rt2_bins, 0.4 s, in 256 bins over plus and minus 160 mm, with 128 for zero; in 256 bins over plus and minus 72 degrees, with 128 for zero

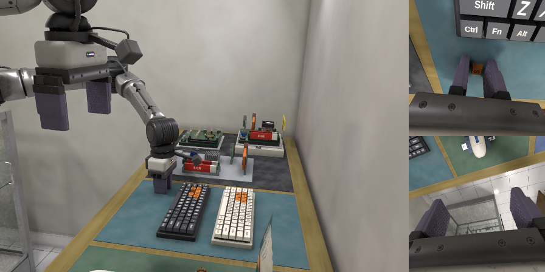R 614 -97 334, 0 0 -100, 0 -100 0, 94. L 573 309 12, 0 0 -100, 1 -100 0, 24. Base. Camera 923 -501 452, -26 92 -30, 96 28 3

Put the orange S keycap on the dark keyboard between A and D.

0 128 128 128 128 128 128 0 128 128 128 128 128 128 230 128 128 128
